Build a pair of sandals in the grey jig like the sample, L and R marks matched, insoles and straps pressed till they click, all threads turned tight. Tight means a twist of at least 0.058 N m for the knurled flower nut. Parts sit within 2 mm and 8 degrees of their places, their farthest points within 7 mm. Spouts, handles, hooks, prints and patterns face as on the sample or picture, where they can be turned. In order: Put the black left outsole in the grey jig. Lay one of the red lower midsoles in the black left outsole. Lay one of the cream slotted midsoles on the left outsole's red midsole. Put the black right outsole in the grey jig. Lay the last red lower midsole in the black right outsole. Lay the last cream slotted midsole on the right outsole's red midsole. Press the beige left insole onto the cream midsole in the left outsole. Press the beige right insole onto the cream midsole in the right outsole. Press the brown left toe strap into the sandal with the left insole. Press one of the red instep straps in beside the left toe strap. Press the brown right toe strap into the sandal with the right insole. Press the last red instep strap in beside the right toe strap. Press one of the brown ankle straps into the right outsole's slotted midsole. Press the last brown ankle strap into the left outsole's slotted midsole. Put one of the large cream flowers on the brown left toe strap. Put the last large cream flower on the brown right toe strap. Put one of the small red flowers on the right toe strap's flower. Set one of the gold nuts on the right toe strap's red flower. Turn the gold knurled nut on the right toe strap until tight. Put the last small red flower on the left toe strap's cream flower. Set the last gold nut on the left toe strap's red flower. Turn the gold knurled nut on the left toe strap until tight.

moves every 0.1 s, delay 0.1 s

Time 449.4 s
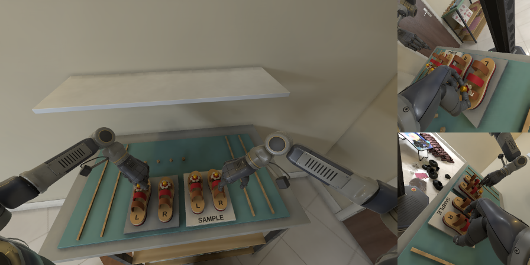C543 R528631321500600500401500489043t515507625i515587625m507543574r490540566l478539559e611584276 L439644330499600500406499534007t518469607i518437608m507457568r490460560l478460554e382583278

L499499499500445500500m500500505l500500503
L499499499500446500500r500500502e491502454
L499499499500449500500m500500503r500500502
L499499499500454500500r500500502l500500501e498504470
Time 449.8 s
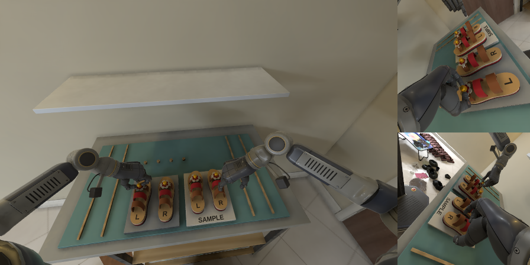C543 R528631321500600501401500489043t515507625i515587625m507543574r490540566l478539559e611584277 L438644330499600499410498456008t518469607i518437608m507457572r490460562l478460557e376586257

L500499499501458499500t500497500i500503500m500500502r500500504l501501503
L500499499501466499500t500495500i501506500
L500499499500476500500
L500499499500492500500t500501499i500502498
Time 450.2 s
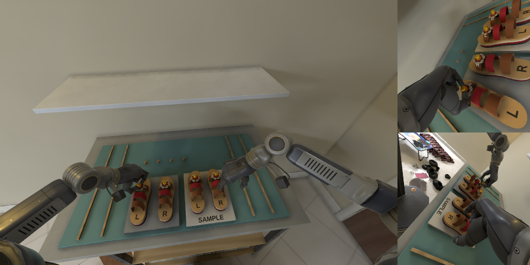C543 R528631321500600500401500489043t515507625i515587625m507543574r490540566l478539559e611584277 L438644330500600500448500415004t518467607i518439609m507457574r490460566l479461560e376589246

L500500499500509500500t500498498i500503497m500500498r500499499l500500499
L500501499500525501500t501495497i501505496m500500497r500500497l500500497
L500500500500536501500t501494497i501506497m500500497
L501499500500541500500m500500497r500500497l501500497
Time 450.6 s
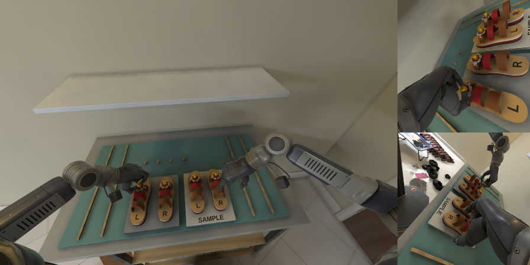C543 R528631321500600501401500489043t515507625i515587625m507543574r490540566l478539559e611584277 L438644330499600499432499427003t518467606i518440608m507457572r490460564l479461558e375587248

L501499500500546499500t500495498m500500497r500500497
L502499499500552499500m500500497r500500497l501499498
L503499499500555499500m500500497r500500497l500500498
L503499499500555500500e514493553
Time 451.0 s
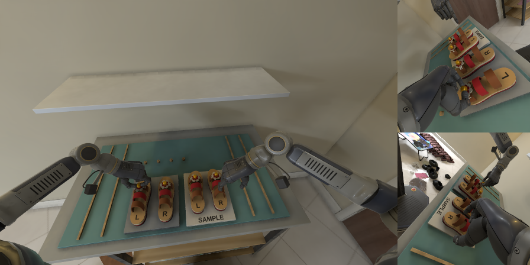C543 R528631321500600501401500489043t515507625i515587625m507543574r490540566l478539559e611584277 L438644330499600500401499490003t518466606i518440608m507457568r491460561l479460555e376585261

L502499498501556500500i501507497m500500497r500499497l500500498
L501499498501554500500t500496498i501505498r500499498e521489550
L501499498500541500500t500499499i500502499m500500501r500500501l501500500
L501499498500525500500t500501500i500499500l500500501
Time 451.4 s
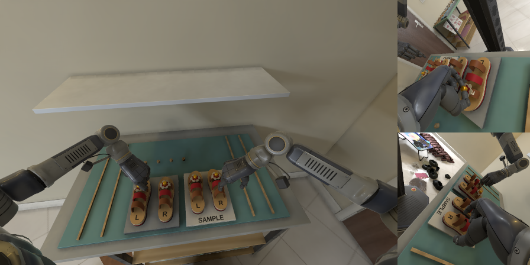C543 R528631321500600501401500489043t515507625i515587625m507543574r490540566l478539559e611584276 L439644330500600500423500564003t518466606i518440608m507457565r491459558l479460553e384582282

L500499498500512500500t500502500i500498500
Lt500502500
hold
Li500499500
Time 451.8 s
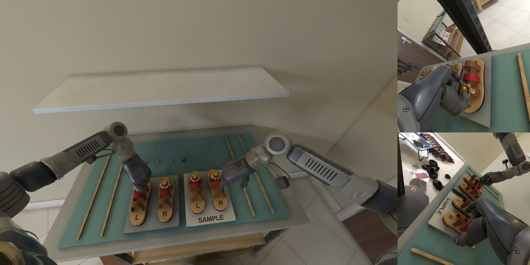C543 R528631321500600501401500489043t515507625i515587625m507543574r490540566l478539559e611584276 L439644329500600500434500575007t518469606i518438608m507457567r491460560l479460554e387581288

L500500499500499501500m500500503r500500502l500500502
L500499500500492501500m500500505l501501503
L500499500500482500500t499500500m500500505l501502503e492502487
L500499499500466500500r499500502l500501502
L499499499500452500500m500500502l500500502e481510458
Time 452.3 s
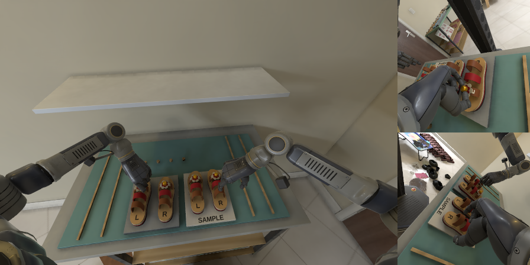C543 R528631321500600500401500489043t515507625i515587625m507543574r490540566l478539559e611584276 L439644330500600500425500566007t518469606i518437608m507457572r491460562l479461557e385581285

L498499500501445500500r500500502e481508450
L498500499501445500500r500500502
L499499499500447500500r500500502l500500501e488504452
L499499499500449500500r500500502
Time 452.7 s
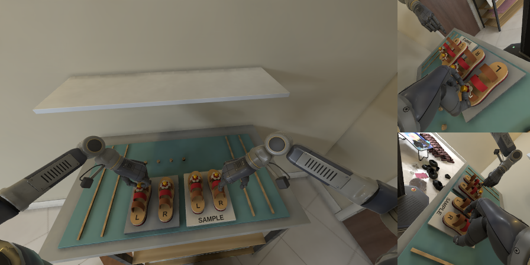C543 R528631321500600501401500489043t515507625i515587625m507543574r490540566l478539559e611584277 L439644330499600500400499496007t518469606i518437608m507457574r490460564l479461558e377585265

L499499499500453500500
L500499499501457500500e499503474
L500499499501461500500t500496500i500505499
L500499499501468499500t500495500
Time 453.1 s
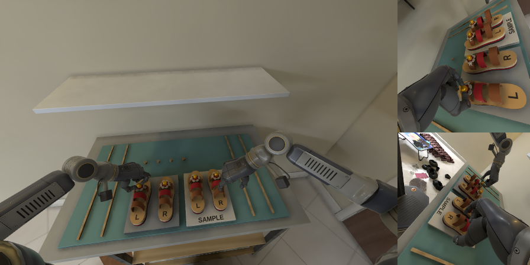C543 R528631321500600500401500489043t515507625i515587625m507543574r490540566l478539559e611584277 L438644330499600499427499432007t518469606i518437608m507457574r490460566l479461559e375585250

L500499499500478499500i501505500
L500499500500496500500t500499499i500501499
L500500500500513501500t501497497i501503497m500500498r500499498l500499498
L500501499499527501500t502495496i501505496m500500497r500500497l501500497
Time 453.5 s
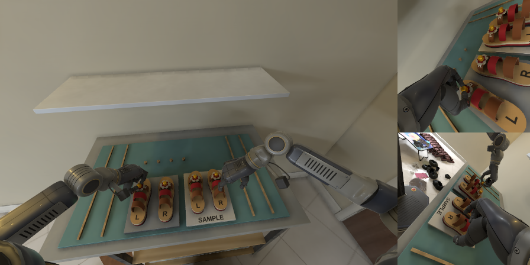C543 R528631321500600501401500489043t515507625i515587625m507543574r490540566l478539559e611584277 L438644330500600500450500413004t517467607i518440609m507457574r490460566l479461559e376589246

L501500499499537500500t501495497m500500497r500500497l501499497
L501499500500542500500t500495498i501506498m500500497r500500497l501499497
L501499500501546499500m500500497r500500497
L502499500501550499500m500500497r500500497l500500498
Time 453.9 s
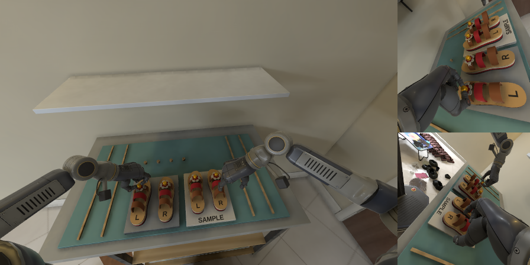C543 R528631321500600500401500489043t515507625i515587625m507543574r490540566l478539559e611584277 L438644330499600499415498447003t518466605i518440607m507457570r490460562l479460556e374582254

L502499499500553500500m500500497r500500497l500500498
L502499499500555500500e515494553
L502499498500556500500t500494498i501506497m500500497r500499498l500499498
L502499498500553500500t500496499i501504498m500500498e521489549
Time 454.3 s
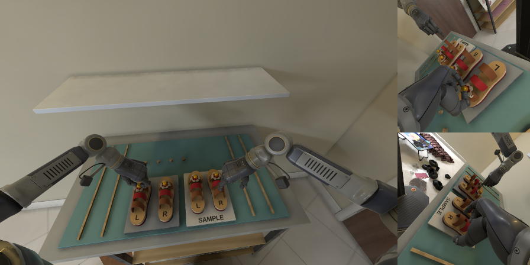C543 R528631321500600501401500489043t515507625i515587625m507543574r490540566l478539559e611584277 L439644330500600500403500522003t518466606i518440608m507457567r491460559l479460553e379583273

L501499498500540500500t500499499i500501499m500500501r500500501l500500501
L500499498500523500500t500501500i500499500
L500499498500502500500t500503500i500498500
L499500499500484501500e493501489
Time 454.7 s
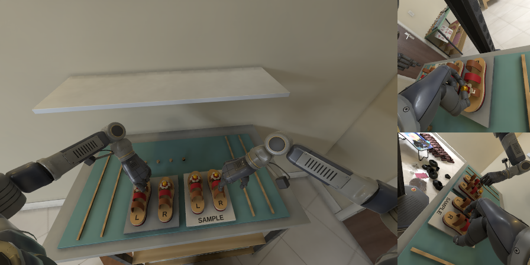C543 R528631321500600500401500489043t515507625i515587625m507543574r490540566l478539559e611584276 L439644329500600500432500573004t518467606i518439608m507457566r491460559l479460553e386580287

L499500499500465501500
L499500500500451500500t500499500i500499500m500500501r500500501l500501501e480509457
L498499500501445500500t500499500m500500502
L498499499501444500500m500500504r500500502l500500502e484505448
